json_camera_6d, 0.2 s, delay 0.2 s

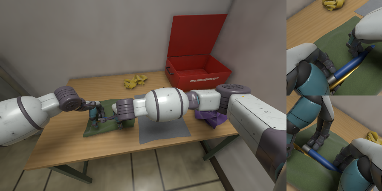R -154 151 683, -10 74 67, -36 -65 67, 85, tips 21 6 153, 30 111 155, 6 110 155. L -269 148 671, 12 87 48, -1 48 -87, 70, tips 21 -13 153, 30 -103 155, 6 -103 155. Base. Head -12 45. Camera 1421, 0 -71 -71
{"right": {"position": [-0.154, 0.151, 0.683], "rotation": [-0.929, 0.172, -0.327, -0.356, -0.652, 0.669], "gripper": 0.085, "thumb": [0.021, 0.006, 0.153], "index": [0.030, 0.111, 0.155], "middle": [0.006, 0.110, 0.155]}, "left": {"position": [-0.269, 0.148, 0.671], "rotation": [0.993, -0.096, -0.067, -0.012, 0.485, -0.875], "gripper": 0.070, "thumb": [0.021, -0.013, 0.153], "index": [0.030, -0.103, 0.155], "middle": [0.006, -0.103, 0.155]}, "base": [0.000, 0.000, 0.000], "head": [-0.211, 0.786]}

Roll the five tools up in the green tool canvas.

{"right": {"position": [-0.154, 0.146, 0.681], "rotation": [-0.932, 0.164, -0.324, -0.357, -0.578, 0.734], "gripper": 0.079, "thumb": [0.021, 0.011, 0.153], "index": [0.030, 0.109, 0.155], "middle": [0.006, 0.109, 0.155]}, "left": {"position": [-0.268, 0.150, 0.665], "rotation": [0.993, -0.105, -0.057, 0.000, 0.478, -0.878], "gripper": 0.079, "thumb": [0.021, -0.010, 0.153], "index": [0.030, -0.109, 0.155], "middle": [0.006, -0.106, 0.155]}, "base": [0.000, 0.000, 0.000], "head": [-0.212, 0.786]}
